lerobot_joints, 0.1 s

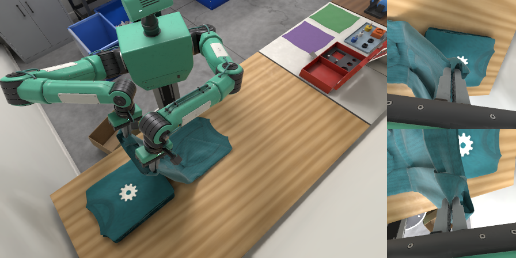R joints 130 41 -105 114 -70 102 45, 493 -217 1142, 10 -26 -96, 36 -89 28, 4. L joints 106 -3 -81 56 101 -90 -97, 666 -146 1154, 10 -26 -96, 35 -89 28, 4. Torso joints 577. Base. Camera 1007 -54 1900, -51 10 -86, 30 95 -7
{"right_j1.pos": 129.8, "right_j2.pos": 41.1, "right_j3.pos": -105.1, "right_j4.pos": 113.6, "right_j5.pos": -69.9, "right_j6.pos": 101.7, "right_j7.pos": 45.1, "right_grip.pos": 4, "left_j1.pos": 106.2, "left_j2.pos": -2.6, "left_j3.pos": -80.6, "left_j4.pos": 56.3, "left_j5.pos": 100.8, "left_j6.pos": -89.7, "left_j7.pos": -96.7, "left_grip.pos": 4, "t1.pos": 577.2, "forward.pos": 0.0, "left.pos": 0.0, "turn_left.pos": 0.0}

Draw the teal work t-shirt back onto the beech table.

{"right_j1.pos": 129.3, "right_j2.pos": 42.2, "right_j3.pos": -105.7, "right_j4.pos": 113.9, "right_j5.pos": -71.1, "right_j6.pos": 101.4, "right_j7.pos": 44.2, "right_grip.pos": 6, "left_j1.pos": 105.6, "left_j2.pos": -3.8, "left_j3.pos": -80.8, "left_j4.pos": 54.6, "left_j5.pos": 100.3, "left_j6.pos": -89.1, "left_j7.pos": -97.4, "left_grip.pos": 5, "t1.pos": 577.1, "forward.pos": -0.2, "left.pos": -0.1, "turn_left.pos": 0.0}
